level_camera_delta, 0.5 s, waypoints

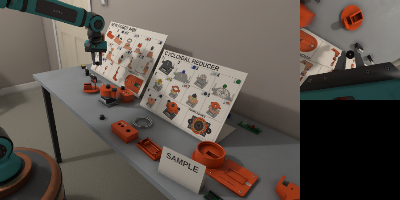R -275 364 1146, -2 98 17, -100 -1 -5, 24. Camera 508, 2 45 89, 100 -5 0

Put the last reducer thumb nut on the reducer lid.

R552513367467517500476
